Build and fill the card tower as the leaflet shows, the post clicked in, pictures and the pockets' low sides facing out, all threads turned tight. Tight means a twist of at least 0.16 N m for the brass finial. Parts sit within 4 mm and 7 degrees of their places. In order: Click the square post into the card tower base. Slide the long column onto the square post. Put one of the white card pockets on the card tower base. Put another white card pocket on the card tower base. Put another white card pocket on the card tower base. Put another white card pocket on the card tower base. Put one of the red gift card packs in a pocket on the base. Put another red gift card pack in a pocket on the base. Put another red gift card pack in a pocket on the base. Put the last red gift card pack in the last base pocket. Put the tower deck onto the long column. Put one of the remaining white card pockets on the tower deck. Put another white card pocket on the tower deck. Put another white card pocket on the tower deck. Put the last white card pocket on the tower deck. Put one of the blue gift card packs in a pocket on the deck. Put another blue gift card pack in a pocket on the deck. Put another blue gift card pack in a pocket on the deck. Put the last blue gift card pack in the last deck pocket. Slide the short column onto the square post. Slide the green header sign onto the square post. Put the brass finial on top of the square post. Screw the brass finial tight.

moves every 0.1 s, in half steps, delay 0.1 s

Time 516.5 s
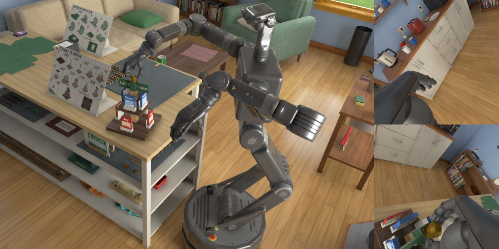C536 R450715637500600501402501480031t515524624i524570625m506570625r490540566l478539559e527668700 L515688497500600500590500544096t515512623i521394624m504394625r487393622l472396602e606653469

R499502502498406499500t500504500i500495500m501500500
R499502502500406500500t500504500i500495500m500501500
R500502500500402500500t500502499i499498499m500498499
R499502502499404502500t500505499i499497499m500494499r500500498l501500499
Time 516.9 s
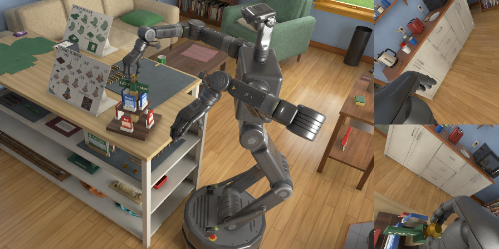C536 R450715637500600500439500421025t516527625i524566626m506569626r490540566l478539559e527675702 L515688497500600500590500544096t515512623i521394624m504394625r487393622l472396602e606653469

R500504500499432502500t500510497i499495498m500493498r500500497l501500497
R500502500499472502500t499511497r500500497
R501502503502528501500m500496499r500500497l501500497
R501502503501572498500t498509498r500500497
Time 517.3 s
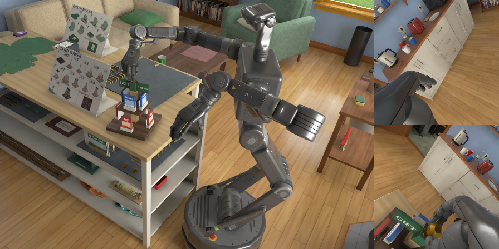C536 R450715637500600500471500404023t516527624i524565625m506566625r490540563l479539556e522680694 L515688496500600500590500544096t515512623i521394624m504394625r487393622l472396602e606653469

R501502503500594500500t499508498i499497499r500500497l500500498e537466550
R499502502499596502500i499497500r500500497l500500498
R499502502500596500500t501508498l500500498
R499502502500596500500t501509498i499496499m499494498r500501497l500501498
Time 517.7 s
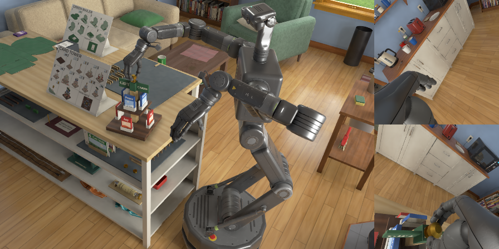C536 R450715637500600500422500438024t514528624i524565625m507567626r490540560l479539554e527674702 L515688496500600500590500544096t515512623i521394624m504394625r487393622l472396602e606653469

R499502502500598500500t502511498i499495499m499493498
R501502503500604500500t501508498i499496499m500494498l500501499e484462464
R500502504500612500500m500495498r500501499l500501499
R498502504500616500500l500501499e464466424
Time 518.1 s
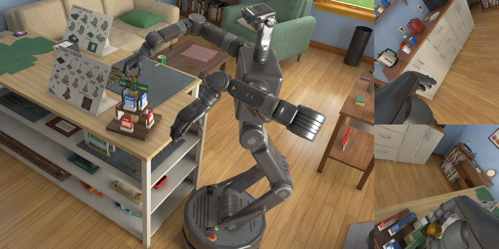C536 R450715637500600500400500501023t515528624i524566626m506567626r490541557l478541552e527667699 L515688496500600500590500544096t515512623i521394624m504394625r487393622l472396602e606653469

R498502504500618500500t500508498i499495499m500494498r500501499
R501502503500618500500t500507499i499496499m500495499r500501499
R503502503500618500500m500496499e459502393
R503502503500618500500t500503499i500499499m500498499
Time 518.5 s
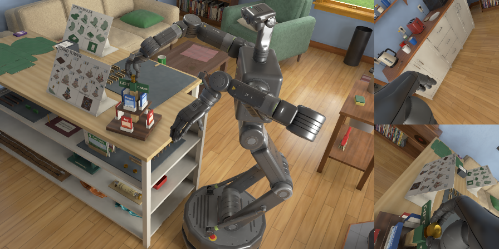C536 R450715637500600500431500572024t516527624i524565625m507566626r490542556l478541551e519663683 L515688496500600500590500544096t515512623i521394624m504394625r487393622l472396602e606653469

R503502503500614500500t500500499i500501500m500501500r500499500
R504502502501552498500t500499500
R502502501501466498500t500499500i500502500m500502500e509488528
R502502505500404500500t500498500i500502500m500503500
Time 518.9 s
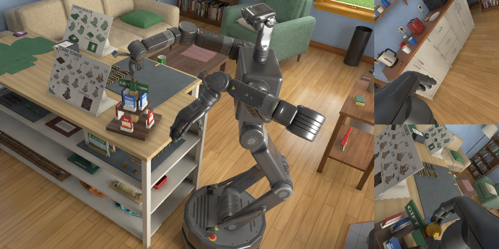C536 R450715637500600500481500598026t515526624i524567626m507568626r490541556l478541551e514666665 L515688496500600500590500544096t515512623i521394624m504394625r487393622l472396602e606653469

R502502505499384502500t500496500i500504500m500504500e534478608
R501502503500382500500t500495500i500506500m500505500r500498503l500499504
R500500500500384500500t500497500m500503500r500499506l500499503
R502502501500382500500i500502500r500500505l500500504e543516594
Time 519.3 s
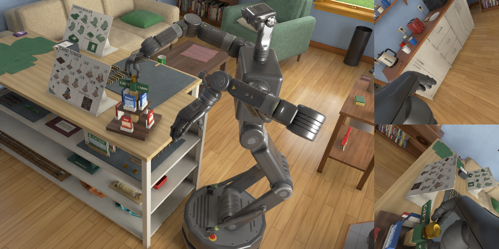C536 R450715637500600501416500555036t515521624i524572625m507573626r491540558l478541553e519662683 L515688497500600500590500544096t515512623i521394624m504394625r487393622l472396602e606653469

R501502503497384501500t500502500i500498500m500498500r500501507l501499506
R501502503497388501500t500505500i500495500m500494500
R499500502497398501500i500495500
R497502501498404499500t500504500i500495500m500494500e512530526
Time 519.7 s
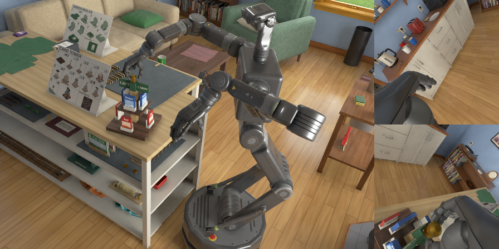C536 R450715637500600501402500481031t515524624i524570625m507570626r491540566l479539559e527667700 L515688497500600500590500544096t515512623i521394624m504394625r487393622l472396602e606653469

R497502501498406499500t500504500i500494500m500500499
R499502502499406502500i500494500
R501502503499404502500t500501500i499499500m500498500
R501502503500400500500t500505499i499498499m500495500r500500499l500500499
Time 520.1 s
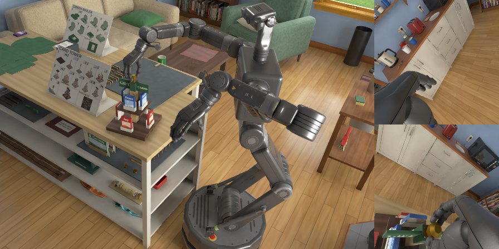C536 R450715637501600500427501432026t516527624i524566626m507569625r491540566l479539560e527674702 L515688496500600500590500544096t515512623i521394624m504394625r487393622l472396602e606653469

R500502500500416500500t500509497i499496498m500493498r500500497l500500497
R501504498499450502500i499494498
R502502501499500502500t499509498r499500497l501500497
R501502503500552500500m500496499r499500497l501501498
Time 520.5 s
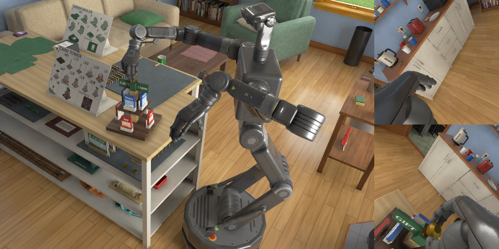C536 R450715637500600500473500404024t516527624i524565625m507566625r491540564l479539557e522679694 L515688496500600500590500544096t515512623i521394624m504394625r487393622l472396602e606653469

R501502503501586498500t500510498r500500497l501501498
R501502503500596500500r500500497l500500498
R501502503500594500500m499494498l500500498e525458527
R501502503500596500500r500501497l500500498
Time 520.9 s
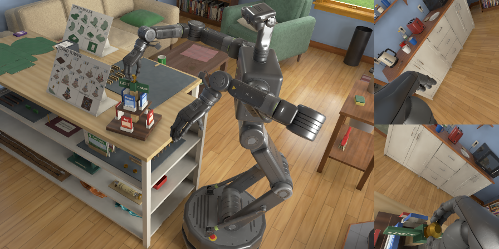C536 R450715637500600500427500432024t514527624i524565625m507567625r490540560l479540554e527676702 L515688496500600500590500544096t515512623i521394624m504394625r487393622l472396602e606653469

R501502503500598500500t502510498l500501498
R500502500500600500500
R499502502500606500500r500501498l500501499e476462452
R499502502500614500500
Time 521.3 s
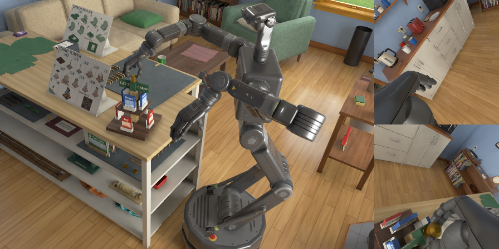C536 R450715637500600500400500492023t515528624i524566625m506567625r490541558l478541552e527668701 L515688496500600500590500544096t515512623i521394624m504394625r487393622l472396602e606653469

R499502502500616500500
R501502503500618500500r499501499l500500499e457482403
R501502503500618500500
R501502503502618501500t500506498i500496499m500496499r500501500
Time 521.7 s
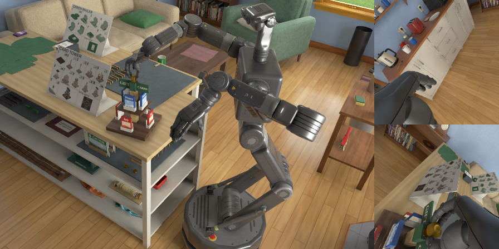C536 R450715637500600500424500565023t516528624i524566625m506566625r490542556l478542551e520663686 L515688496500600500590500544096t515512623i521394624m504394625r487393622l472396602e606653469

R501502503502618501500t500502500i500499500m500499500r501500500l500500501e467514386
R503502503500604500500t500499500i500501500m500501500
R504502502500562500500i500502500m500502500r500499500
R504502502500524500500t500499500i500503500m500503500
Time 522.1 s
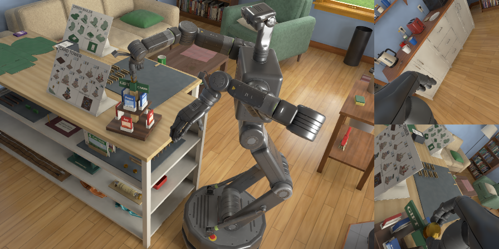C536 R450715637500600500482500598026t515526624i524566625m506567625r491543556l478542551e514665665 L515688496500600500590500544096t515512623i521394624m504394625r487393622l472396602e606653469

R501502503t501498500i500503500m500503500
Rt500495500i499505500m500505500r500499502l500500501
Rl500500503
Rr500499506l501498505
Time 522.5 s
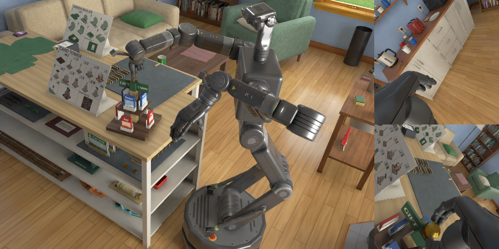C536 R450715637500600500492500600034t515523624i524572625m506572625r490541557l478541552e513666662 L515688496500600500590500544096t515512623i521394624m504394625r487393622l472396602e606653469

Ri500501500r500499504l501499503
R501502503500492500500l500500502
R500502504500478500500r500500502l501499503
R500502504500450500500
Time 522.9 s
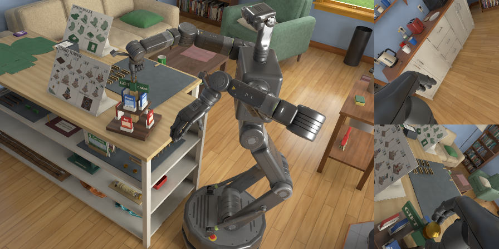C536 R450715637500600500489500599037t515521624i523573625m506573625r490540562l478540556e513666662 L515688496500600500590500544096t515512623i521394624m504394625r487393622l472396602e606653469

R501502503500420500500r500500502e520478577
R501502503500396500500r500500502l500500501
R501500503498390499500r500500502
R501502503498388499500e539498602
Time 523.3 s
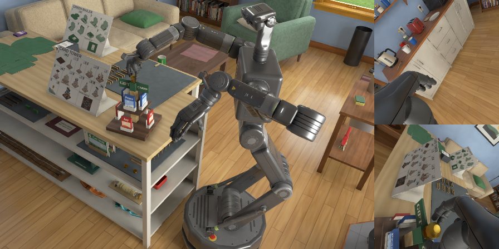C536 R450715638500600501438500578037t515521624i523573625m506573625r491540565l479539559e516663675 L515688496500600500590500544096t515512623i521394624m504394625r487393622l472396602e606653469

R501502503500388500500
R501502503500388500500
R500502500498390499500e538524575
R499502502498394499500
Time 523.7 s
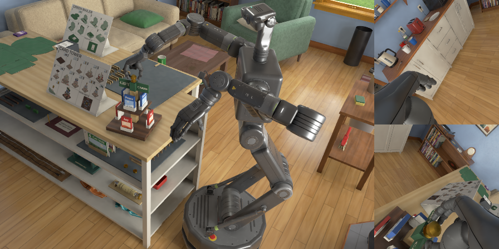C536 R450715638500600501401500513037t515521624i523573625m506573625r491540566l479539559e524665694 L515688496500600500590500544096t515512623i521394624m504394625r487393622l472396602e606653469

R499502502497400501500
R498502504497404501500
R499502502498408499500
R497502501500406500500t500502500i500498500m500498500
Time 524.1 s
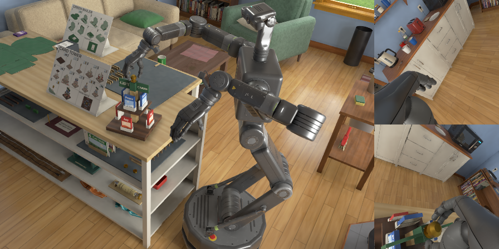C536 R450715638500600500415500448037t515521624i523573625m506573625r491540566l479539559e528671703 L515688497500600500590500544096t515512623i521394624m504394625r487393622l472396602e606653469

R498502499500402500500t500505500i500495500m500495500e473554468
R499504502500398500500i500495500m500495500
R502504501498422499500t500504500i500495500m500495500
R500502500497460501500t500504500i500495500m500495500
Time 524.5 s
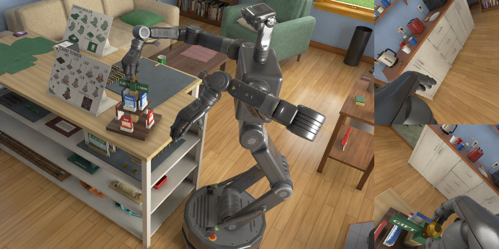C536 R450715638501600501457501410029t515525624i523569625m506569625r491540566l479539559e524680697 L515688497500600500590500544096t515512623i521394624m504394625r487393622l472396602e606653469

Rt500504500i500495500m500497500
Rt500499500i500497500m500500499
Rt500508498i500496499m500496498
R501502503502506501500t501517495i499492497m500491496r499500498l500500498
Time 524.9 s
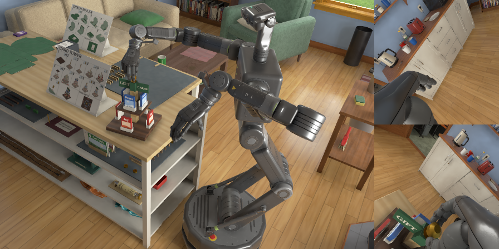C536 R450715637500600499473499404026t515526625i524566626m506567625r491540566l479539559e521682694 L515688496500600500590500544096t515512623i521394624m504394625r487393622l472396602e606653469

R501502503502526501500t502526491i498488496m500487495r500500497l501500497
R501502503500546500500i498488496r500500497
R501502503500556500500i498488496m499487495r500500497l501501497
R501500503500558500500t503524492r500500497
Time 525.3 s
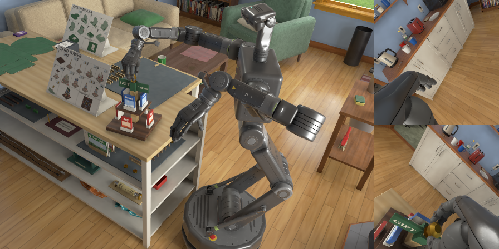C536 R450715638500600500454500411022t515528624i524565625m506566625r490540562l479539557e523681697 L515688496500600500590500544096t515512623i521394624m504394625r487393622l472396602e606653469

R499500502500558500500r500500497l500500498
R499500502500554500500r500500497l500500498
R501500503500542500500
R501502503500528500500r500501498l500501498
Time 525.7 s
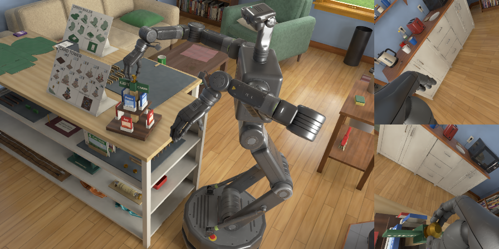C536 R450715637500600500425500434022t515528624i524565625m505566625r491540559l479540554e527679702 L515688496500600500590500544096t515512623i521394624m504394625r487393622l472396602e606653469

R499502502500520500500e505486503
R501500503500518500500
R501500503500520500500r499501499l500501499
R501502503500524500500
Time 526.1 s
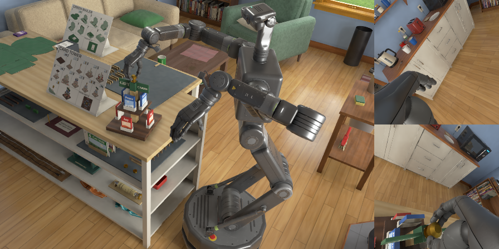C536 R450715637500600500416500446022t515528624i524565625m505566625r491541557l479541552e528676703 L515688496500600500590500544096t515512623i521394624m504394625r487393622l472396602e606653469

R501502503500536500500
R501500503500550500500i498487496r500501499l500500499
R501500503500558500500
R501502503500558500500e488478479
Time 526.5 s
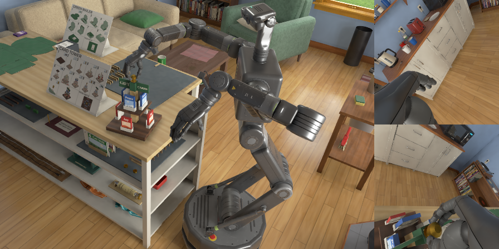C536 R450715637500600500406500465022t515528624i524565625m505566625r490542556l478542551e528674703 L515688496500600500590500544096t515512623i521394624m504394625r487393622l472396602e606653469

R500502504500558500500
R500500504500558500500
R500500504500558500500
R501502503501558498500e479480460
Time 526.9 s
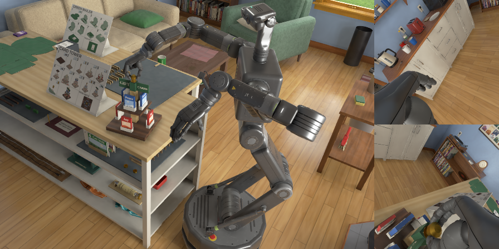C536 R450715637500600500400500509022t516528624i524565625m505565625r490542556l478542551e525671698 L515688496500600500590500544096t515512623i521394624m504394625r487393622l472396602e606653469

R501502503501558498500
R501500503501558498500
R503500503500558500500
R503500503500558500500
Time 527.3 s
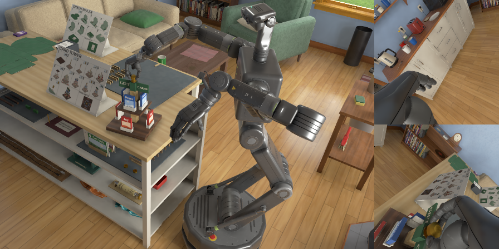C536 R450715637500600500412500547022t516528624i524565625m505565625r490542556l478542551e521668690 L515688496500600500590500544096t515512623i521394624m504394625r487393622l472396602e606653469

R503502503500558500500
R503500503501558498500
R503500503501558498500e483496446
R503502503500558500500
